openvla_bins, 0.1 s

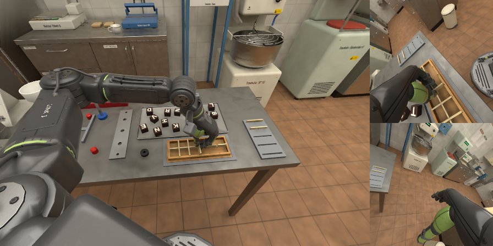R 533 45 144, 0 69 73, 45 -65 62, 96, tips 15 -12 123, 21 106 124, 4 106 125, -13 107 122, -28 104 102. L 53 75 545, -23 67 71, -97 -13 -19, 0, tips 15 -38 125, 24 -54 125, 6 -52 125, -10 -43 56, -22 -42 51. Base. Head 27 47. Camera 485, 0 -69 -73

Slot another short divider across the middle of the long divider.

128 128 128 128 128 128 255 128 128 128 128 128 128 128 128 128 128 128 128 128 128 128 129 128 128 127 131 126 0 128 128 128 128 128 128 128 128 128 128 128 128 128 128 128 128 128 128 128 128
